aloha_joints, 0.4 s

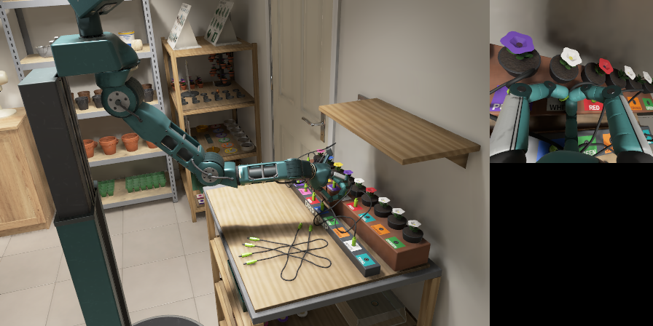R joints 14 36 56 54 -48 51, 761 -111 109, 80 -25 -54, -31 -95 -2, 3, tips 0 -14 137, 4 2 136, -9 5 134. Torso joints 724. Base. Camera 115 -1185 808, 23 87 -43, 96 -28 -5
[0.245, 0.634, 0.980, 0.940, -0.838, 0.899, 0.02, 0.000, -0.014, 0.137, 0.004, 0.002, 0.136, -0.009, 0.005, 0.134, 0.724, 0.000, 0.000, 0.000]

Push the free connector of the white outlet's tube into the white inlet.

[0.245, 0.646, 0.927, 0.945, -0.830, 0.885, 0.00, 0.000, -0.001, 0.128, -0.013, -0.008, 0.122, 0.002, -0.001, 0.125, 0.723, 0.000, 0.000, 0.000]
